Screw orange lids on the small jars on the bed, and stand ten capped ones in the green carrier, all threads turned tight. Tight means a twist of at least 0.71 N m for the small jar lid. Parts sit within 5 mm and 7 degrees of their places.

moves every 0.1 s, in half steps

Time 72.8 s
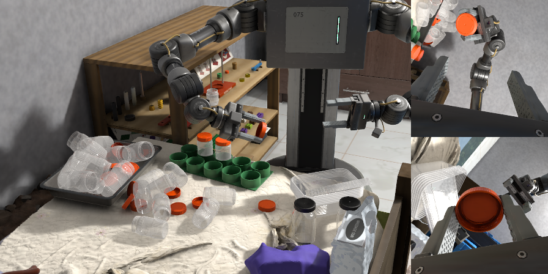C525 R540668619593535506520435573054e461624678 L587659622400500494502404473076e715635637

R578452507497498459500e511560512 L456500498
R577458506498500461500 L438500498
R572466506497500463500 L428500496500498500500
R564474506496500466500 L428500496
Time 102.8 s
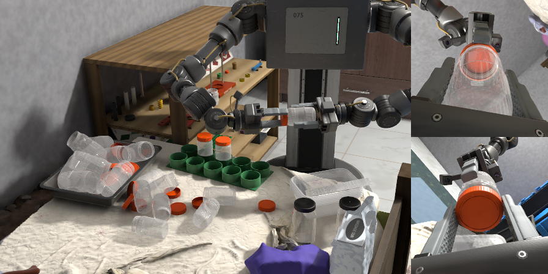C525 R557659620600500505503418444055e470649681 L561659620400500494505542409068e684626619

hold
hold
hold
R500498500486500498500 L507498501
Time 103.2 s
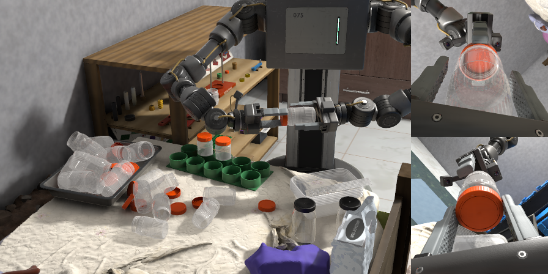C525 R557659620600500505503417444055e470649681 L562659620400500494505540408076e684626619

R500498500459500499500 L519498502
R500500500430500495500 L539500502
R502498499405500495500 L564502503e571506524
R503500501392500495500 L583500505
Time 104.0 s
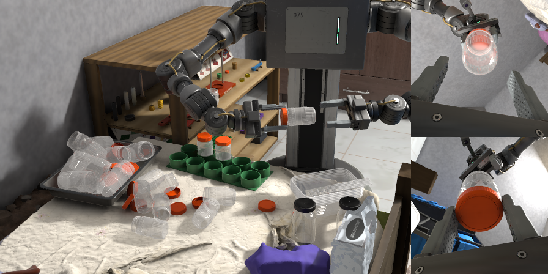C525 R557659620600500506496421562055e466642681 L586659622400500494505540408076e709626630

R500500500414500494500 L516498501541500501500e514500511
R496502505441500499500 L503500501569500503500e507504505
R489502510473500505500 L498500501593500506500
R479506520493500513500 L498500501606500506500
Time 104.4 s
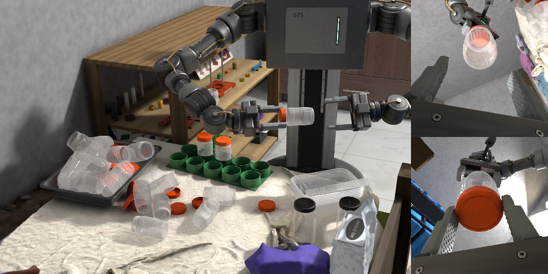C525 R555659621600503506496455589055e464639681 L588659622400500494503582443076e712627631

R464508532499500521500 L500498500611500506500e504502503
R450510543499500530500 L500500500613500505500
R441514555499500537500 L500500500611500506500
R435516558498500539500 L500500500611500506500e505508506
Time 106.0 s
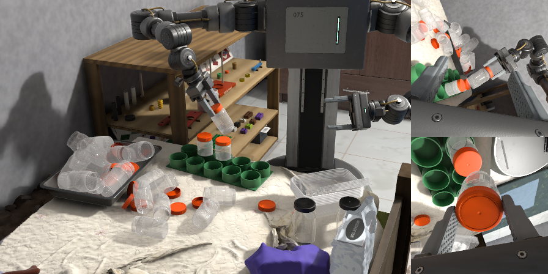C525 R500670667545589502535480591055e441604719 L588658622400500494497413550076e715633636

R426510558500500540500 L500500500611500506500
R430508556499500538500e496484536 L500500500599500505500
R436508551499500534500e499482534 L500500500576500504500
R441508548498500532500e502472530 L501500502558500504500
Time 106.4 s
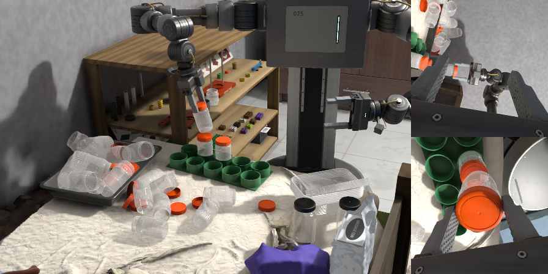C525 R486673679520598501539491592055e439601727 L588659622400500494501401487076e715634637

R444506544500500531500e500466527 L501502502532500502500
R448502538499500530500e502462521 L502496499512500501500
R458504533500500522500e501472520
R473502523500500513500e501478515
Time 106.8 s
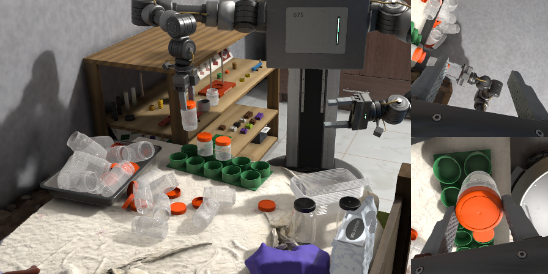C525 R476673686503600500540499592055e440595733 L588658622400500494501403477076e715634637

R488502511
R495500503500500504500
hold
R500498500500500500500
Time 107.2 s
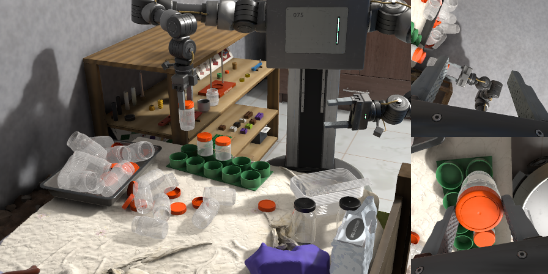C525 R475673687500600500540500592055e440593733 L588658622400500494501403478076e715634637

hold
hold
R502508499
R502518499
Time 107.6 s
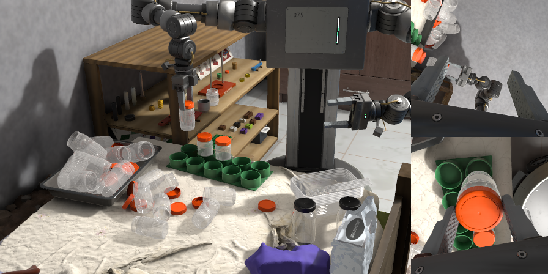C525 R475674687500600500540500592055e440593733 L588658622400500494501403478076e715634637

R502536499
R501554497
R500572500501500497500
R499580498e500538482
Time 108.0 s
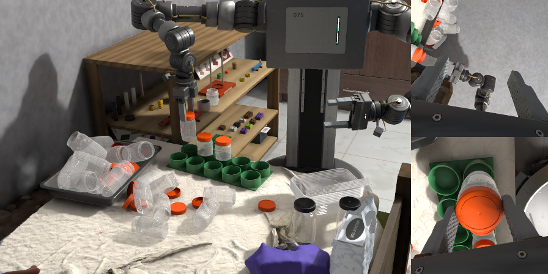C525 R475685686501600501540499592055e440596730 L588658622400500494501403478076e715634637

R500580500e499546485
R501572502e498538487
R500554500e499526489 L500500500
R500536500e499518494
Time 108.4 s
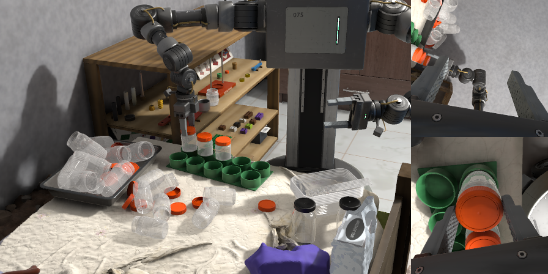C525 R475700686501600501540499592055e439604727 L588658622400500494501403478076e715634637

R500520500e499512498
R500510500500500500510e499506498
R500504500500500500509e502500499
Re499500498
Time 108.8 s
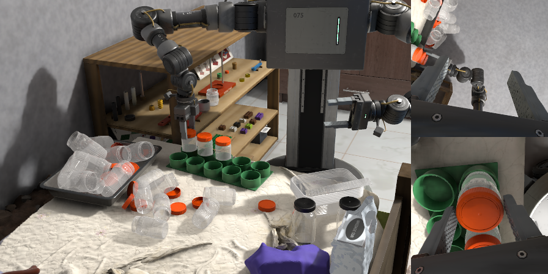C525 R475702686501600501540499592064e439605727 L588658622400500494501403478076e715634637

hold
hold
hold
hold
hold
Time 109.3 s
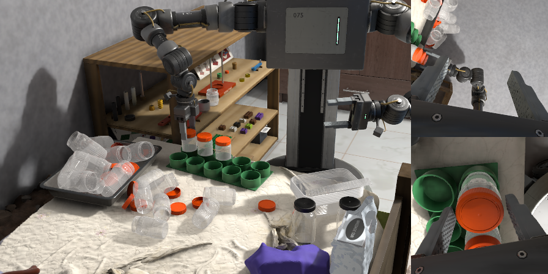C525 R475703686502600501540499592064e439605727 L588658622400500494501403478076e715634637

R500486500
R500472500
R500452500
R500442500
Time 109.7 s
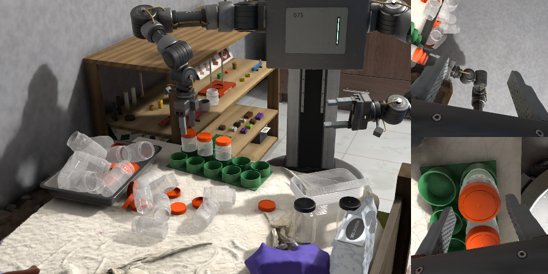C525 R475696686502600500540499592064e439604729 L588658622400500494501403478076e715634637

R500442500
R500452500
R500474500
hold
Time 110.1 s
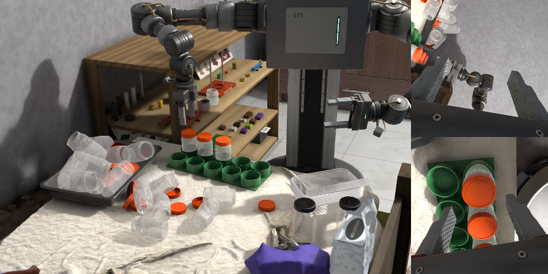C525 R475688686501600500540499592064e439602731 L588658622400500494501403478076e715634637

hold
B501500500
B506500500
B514500500
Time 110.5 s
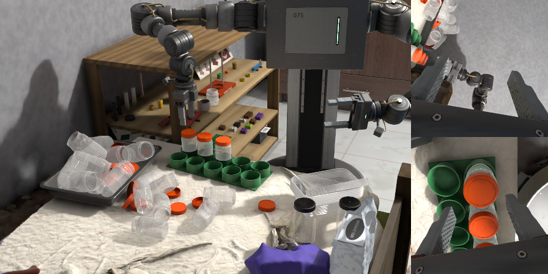C525 R475687685501600500540499592064e439602730 L588658621400500494501402478076e715634636

R501500497 B516500499
hold
hold
hold
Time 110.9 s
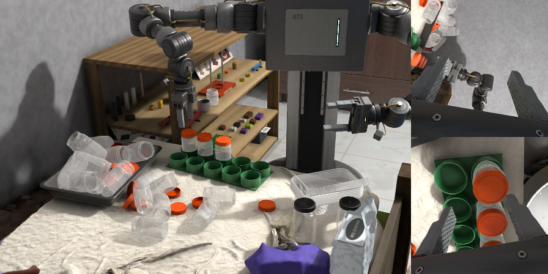C525 R474688682502600501540499592064e438602727 L587658617400500495501402478076e714635632

hold
hold
hold
hold
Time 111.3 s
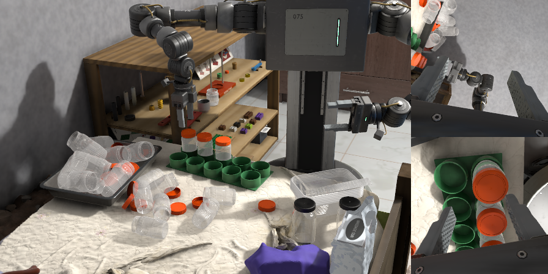C525 R474688682502600501540499592064e438602726 L587658617400500494501403478076e714634632

hold
hold
R501500497500500500510
R503502492500504500500
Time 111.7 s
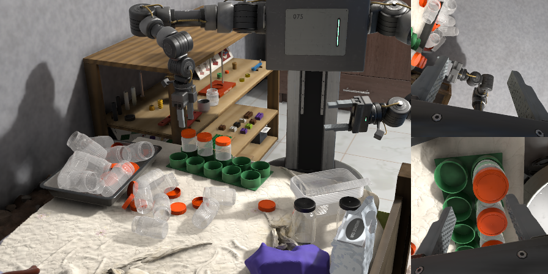C525 R475688681502600501540499592064e438602726 L587658617400500494501403478076e715634632

R503504480500510500500
R506506463499518498500
R508508444501526497500
R512510431500532496500
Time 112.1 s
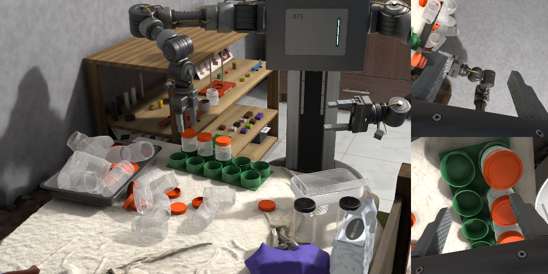C525 R476689674503600501551498586074e439600719 L587658617400500494501403478076e715634632

R514512421500538496500
R515514418500540496500
R514514414501540497500e522494419
R514514417501538497500e523494426
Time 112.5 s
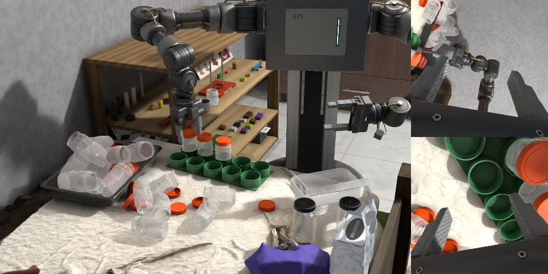C525 R479692655506600500575496566074e443599703 L587658617400500494501403478076e715634632

R514512417500538496500e523500435
R514514417500540496500e525504435
R514514417500540496500
R514514417500538496500
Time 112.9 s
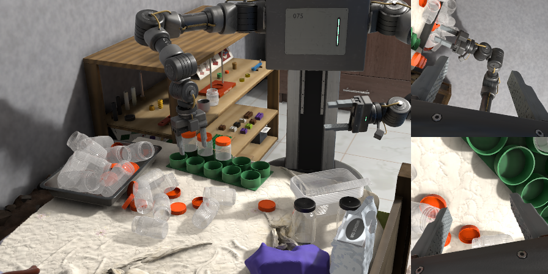C525 R482695640509600499589493545074e448600688 L587658617400500494501403478076e714634632

R513514419503538496500
R515512418503540496500
R514514417503540496500
R515514416502540495500
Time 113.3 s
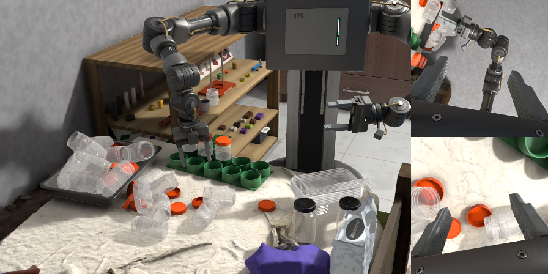C525 R485698620512599498598489515074e456603675 L587658617400500494501403478076e714634632

R514514417502538495500
R514512417503538496500e554512439
R514514417503538496500
R514512417503540496500
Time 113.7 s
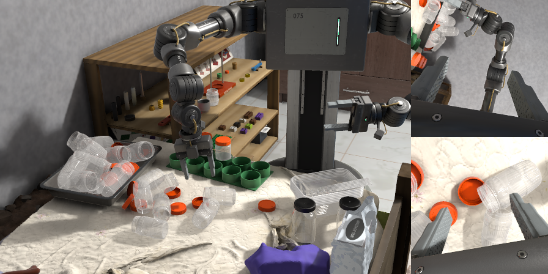C525 R488701605514599497598486490074e467607662 L587658617400500494501403478076e714634632

R514514417504540495500
R511512425504536495500
R508512437503530496500
R506508454501520497500
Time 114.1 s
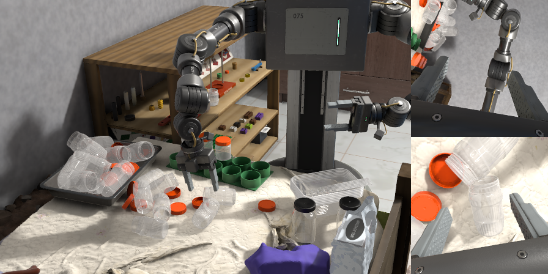C525 R491703588517598497591483463074e483613650 L587659617400500494501403478076e714634632

R503504471500512500500
R502500486500506500500
hold
R499500498
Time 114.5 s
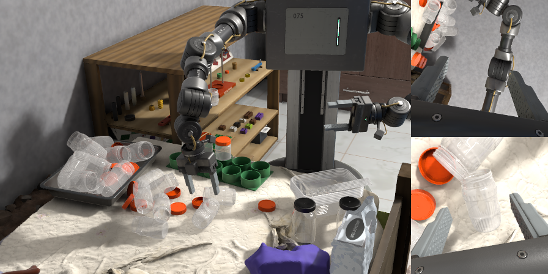C525 R491704586518598496590482459074e490615647 L587658617400500494501403478076e714634632

hold
R500500500
R500502500
R499510498498502501500
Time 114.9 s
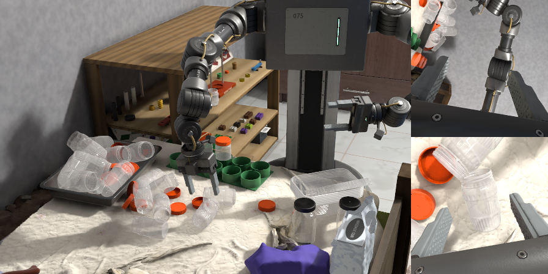C525 R491704586517598496590482459074e490615646 L587658617400500494501403478076e714634632

R503522496
R505542493
R509556491e538540487
R507560492e542546490
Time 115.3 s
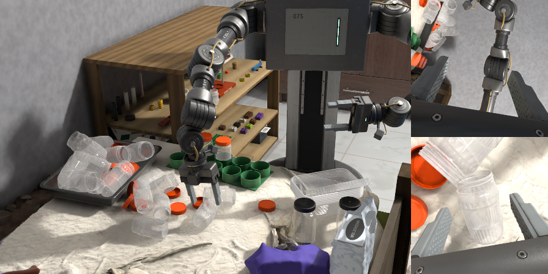C525 R492713584517598496589483459074e495621645 L587659617400500494501403478076e714634632

R506556495498502501500e541550493
R507546496e538546496
R505532497e526530498
R504516498
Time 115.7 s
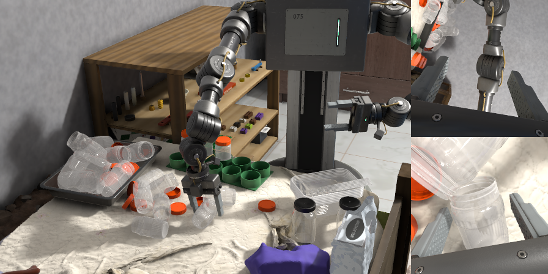C525 R493722583517598495589482458074e503630644 L587658617400500494501403478076e715634632

hold
hold
R500500500500498500460
R500500500500498500460
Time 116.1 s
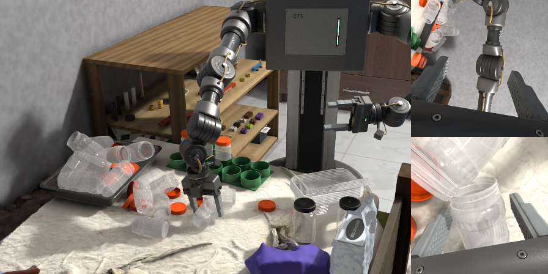C525 R493722583517598495589482459067e503630644 L587659617400500494501403478076e714634632

R500500500500500500460
R500498500500500500460
R498498501500500500490
R498490501500500500490
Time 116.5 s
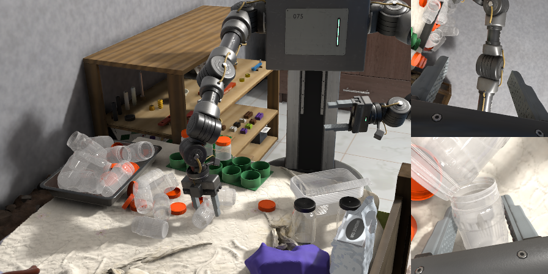C525 R493722584517598495589482459054e503630644 L587659617400500494501403478076e714634632

R496480502500500500490
R494458501501498502490
R492438502499494503500
R495414503497486504500
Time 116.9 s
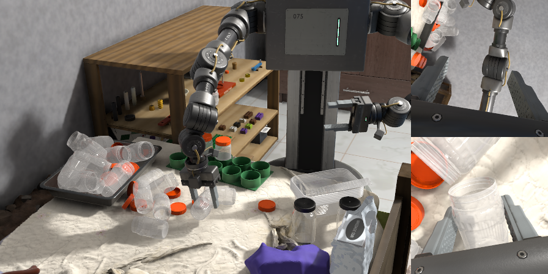C525 R492712584516599495591484461054e498623644 L587659617400500494501403478076e714634632

R496398505497478504500
R498390505498472505500
R505390506498468505500
R520400517499464507500
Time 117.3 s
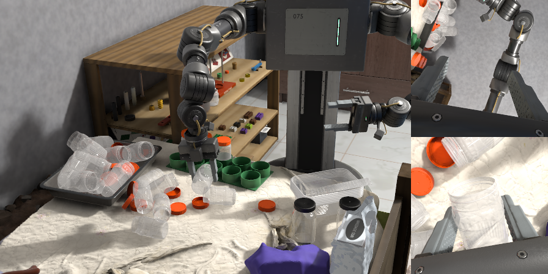C525 R492690585513599495597487482054e488606647 L587659617400500494501403478076e714634632

R534416532499464507500e464428523
R555434546499464507500e463436528
R570446558499464507500e470432529
R579456567501464506500e481444523
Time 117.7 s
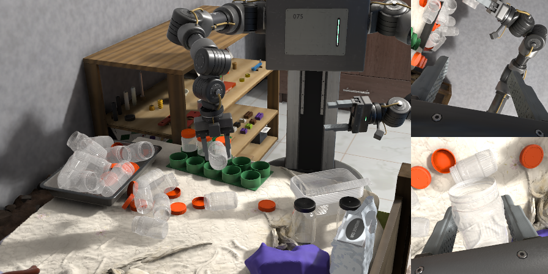C525 R504676595507600497599493508054e481592652 L587659617400500494501403478076e714635632

R584456572500464504500e490452516
R586458571500464504500e505444511
R585460569503464505500e518442504
R588464567503464505500e530456493
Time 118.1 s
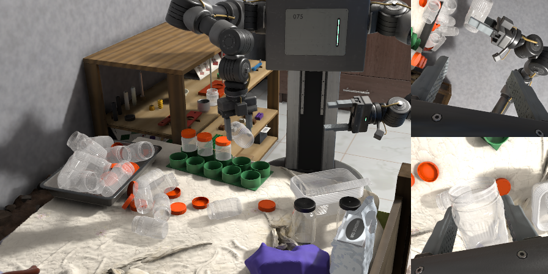C525 R521667609504600498594497533054e481580655 L587658617400500494501403478076e715635632

R591468559503464505500e537464488 L500500500
R586474546503468505500 L491500500
R578482534502470504500e555466481 L481500503
R561492518504468503500e551466485 L463500503
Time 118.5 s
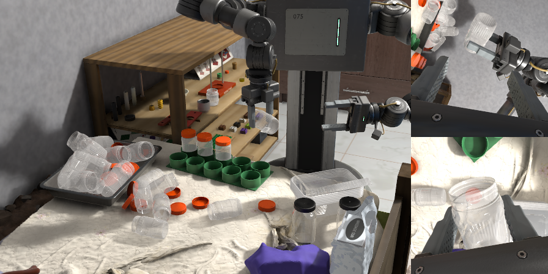C525 R538663618500600499584500554054e490573652 L585659617400500494501403478076e713635631

R540498509503462501500e539478489 L446500505500502500500
R519500502500446500500e522486495 L431500506
R504500500499430498500e507492501 L425500507
R500500500500410500500 L428500508
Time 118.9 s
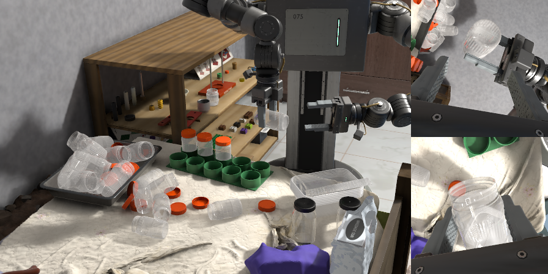C525 R542663619500600500554500584054e495569651 L570658619400500496501403478076e702639626

R500500500500400500500 L438500507500502500500
R500500500500410500500 L457500504
R500500500500434500500 L474500502
R500500500500462500500 L487500502
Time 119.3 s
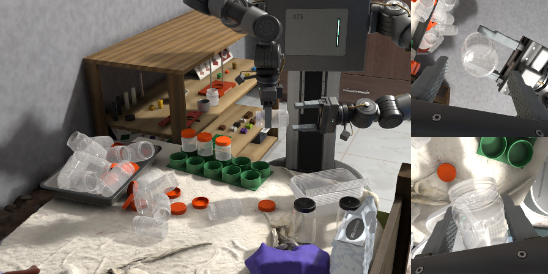C525 R542663619500600500499500600054e496568651 L562659619400500496501403478076e693641623

hold
hold
hold
R505498502 L494500501
R513498500 L487500500
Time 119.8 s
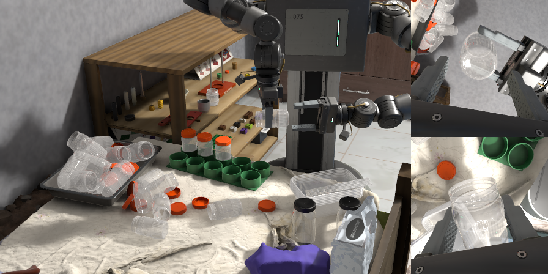C525 R542663619500600500497500600054e496568651 L562659619400500496501403478076e692642623

R525500501 L475500499
R532500502 L466500499e465500489
R537498501 L462498499
R537498501 L462498499
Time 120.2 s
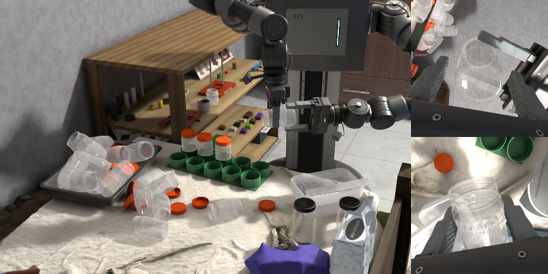C525 R548662619500600500497500600054e501568649 L555659619400500497501403478076e686642621

R528500502 L473500500
R518500500 L485500501500500500460
L493500499500500500460
L495500498500500500460
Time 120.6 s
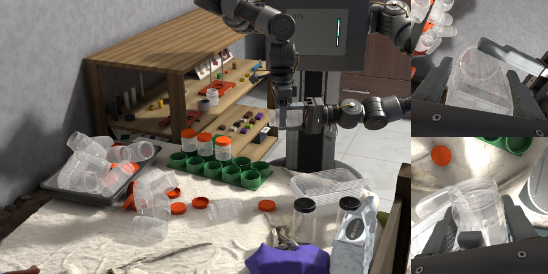C525 R553662619500600500497500600054e504568648 L551658619400500497501403478059e682643620

R500500500 L497500499500498500460
L500500500500498500490
L500500500500500500490
L500498500500500500490
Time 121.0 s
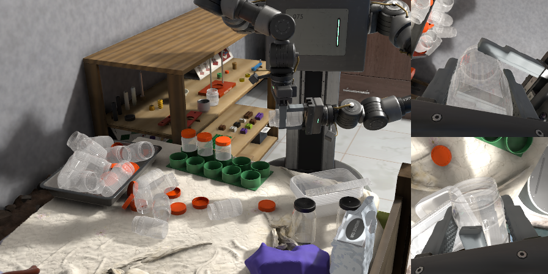C525 R553662619500600500497500600054e504568648 L551659619400500496501403478054e682643620

hold
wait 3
R500500500500502500518
L498500501
R501500502500500500500
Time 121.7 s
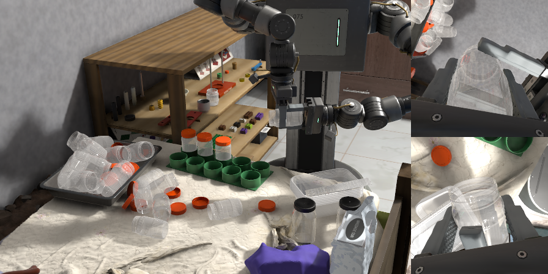C525 R552662619500600500497500600055e504568648 L551658619400500496501403478054e681643620

hold
R500500500 L503500501
R497500499 L512500501
R493500499 L527500500
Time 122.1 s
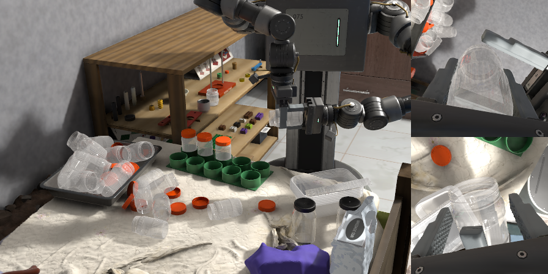C525 R552662619500600500497500600072e504568648 L552659619400500496501403478053e682643620

R484500499 L552500500e549486509
R479502497500498500504 L572498504
R474514493500494500500 L583498505
R474528484500486500500 L581500504
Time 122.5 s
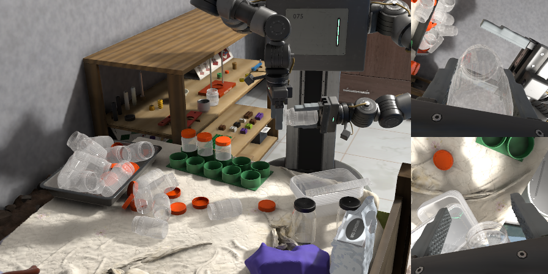C525 R548664618500600500495500600076e501569649 L565658620400500496501403478053e695641624

R477548473500478500500 L562500502
R482564464500470500500 L538500501
R483578457500464500500e518546477 L518500500
R484582455498462501500
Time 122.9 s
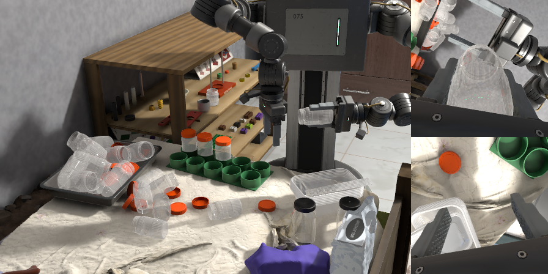C525 R544676611500600501475499597076e502577645 L575659620400500496501403478053e704639627

R485584454498460501500
R487584453497460499500
R487584453499460498500e519576479
R488584454500460500500e513590482
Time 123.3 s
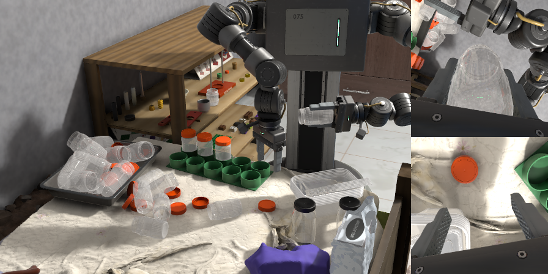C525 R541694601500600500448500586076e507590641 L575658620400500496501403478053e704639627

R490580463498462501500e518584486
R492572471498466501500e518574491
R494556480498474501500 Le497492495
R496540488500482500500
